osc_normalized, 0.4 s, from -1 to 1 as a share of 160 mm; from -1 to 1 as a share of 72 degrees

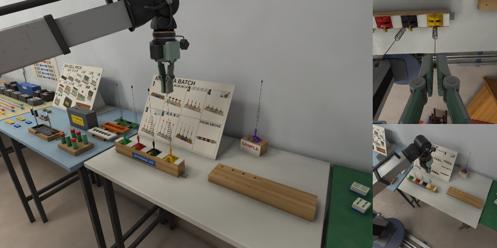R 385 628 307, 0 0 -100, 100 0 0, 4. Base. Camera 796 122 476, -51 76 -41, 83 55 -2

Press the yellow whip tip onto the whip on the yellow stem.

[0.000, 0.000, -0.026, 0.000, 0.000, 0.000, 1.00, 0.000, 0.000, 0.000]
